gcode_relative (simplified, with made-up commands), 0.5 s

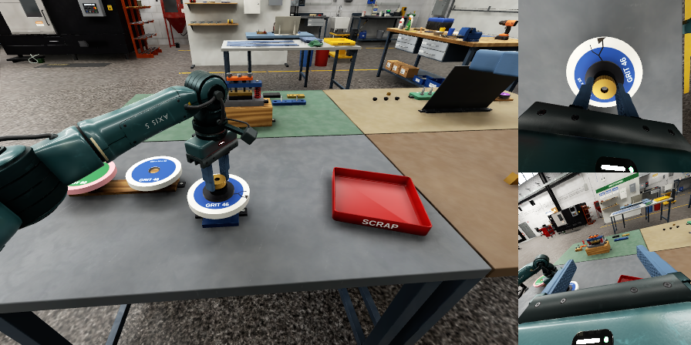R 390 -334 1256, 98 21 -7, 20 -98 -7, 110. L 558 59 974, 0 0 -100, -79 61 0, 39. Base. Head -4 36. Camera 117 -7 1313, 81 -6 -59, -7 -100 0

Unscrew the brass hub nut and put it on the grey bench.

T2 G91 G1 X0.8 Y0.3 Z0.3 A-0.4 B0.0 C64.4 S0.0
